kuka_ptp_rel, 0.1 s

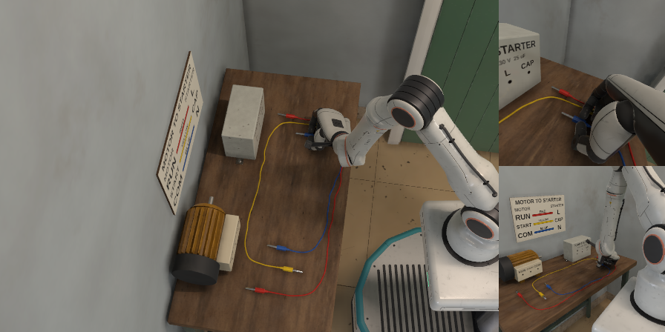R joints 38 42 124 51 -44 31, 485 -421 1, 39 -15 -91, -8 -99 12, 0, tips 25 51 154, 26 80 156, 9 62 104, -14 57 93, -31 55 84. Torso joints 575. Base. Camera 550 620 1848, 6 -45 -89, -100 -2 -6

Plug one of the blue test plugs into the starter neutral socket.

SET_middle({middle_x 0.0, middle_y 1.0, middle_z -1.2})
SET_ring({ring_x 0.0, ring_y 0.0, ring_z -1.2})
SET_little({little_x 1.1, little_y 0.2, little_z -0.6})
